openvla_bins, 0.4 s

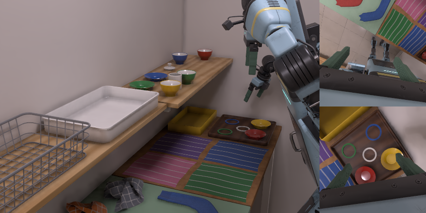R 492 -50 2121, -27 78 56, 72 -22 66, 110. L 291 -129 1289, 0 94 33, 12 -33 94, 110. Base. Camera 842, 0 -94 -33

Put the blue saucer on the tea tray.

100 86 91 129 111 125 255 128 128 128 128 128 128 255 128 128 128
